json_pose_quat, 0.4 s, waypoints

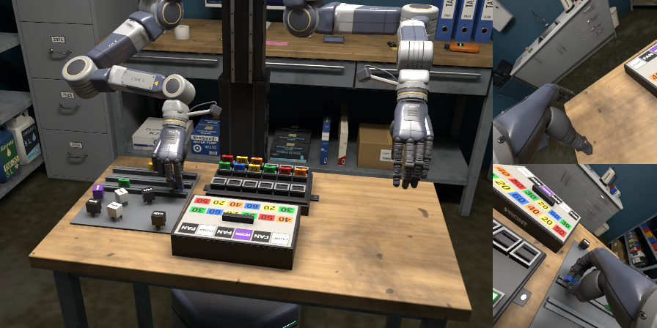R 457 -63 929, 0 0 -100, 100 3 0, 4, tips 16 34 124, 23 54 125, 7 53 126, -10 40 63, -21 39 58. L 548 455 1071, 0 -1 -100, -100 -1 0, 96, tips 15 12 123, 21 -106 124, 4 -106 125, -13 -107 122, -28 -104 102. Base. Camera 1526 317 1566, -87 -16 -46, -19 98 0
{"right": {"position": [0.457, -0.063, 0.929], "rotation": [0.000, 0.696, 0.718, 0.001], "gripper": 0.004, "thumb": [0.016, 0.034, 0.124], "index": [0.023, 0.054, 0.125], "middle": [0.007, 0.053, 0.126], "ring": [-0.010, 0.040, 0.063], "little": [-0.021, 0.039, 0.058]}, "left": {"position": [0.548, 0.455, 1.071], "rotation": [0.004, 0.712, -0.702, 0.001], "gripper": 0.096, "thumb": [0.015, 0.012, 0.123], "index": [0.021, -0.106, 0.124], "middle": [0.004, -0.106, 0.125], "ring": [-0.013, -0.107, 0.122], "little": [-0.028, -0.104, 0.102]}, "base": [0.000, 0.000, 0.000]}

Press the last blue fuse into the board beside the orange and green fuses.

{"right": {"position": [0.444, -0.040, 0.997], "rotation": [0.003, 0.699, 0.715, 0.004], "gripper": 0.000, "thumb": [0.018, 0.056, 0.116], "index": [0.021, 0.043, 0.121], "middle": [0.005, 0.041, 0.119], "ring": [-0.009, 0.040, 0.059], "little": [-0.021, 0.039, 0.054]}}
